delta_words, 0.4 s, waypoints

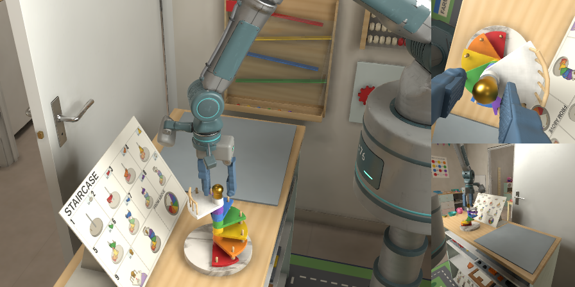R -21 836 1048, 2 100 0, -98 2 20, 45. Base. Camera 1044, 0 56 83, 100 1 0

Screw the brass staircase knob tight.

R right 5 down 1 near 16 ccw 48 tipright 1 B500500500
